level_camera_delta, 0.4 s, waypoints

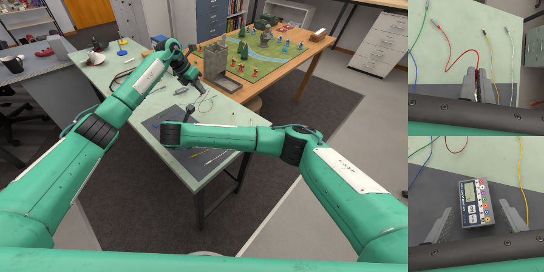R -42 547 502, 28 69 67, 93 -2 -36, 72. L -8 438 641, 56 82 5, 57 -34 -75, 5. Camera 591, 0 75 66, 100 0 0

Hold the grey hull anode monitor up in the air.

R506529518500500500500 L500500500500500500495
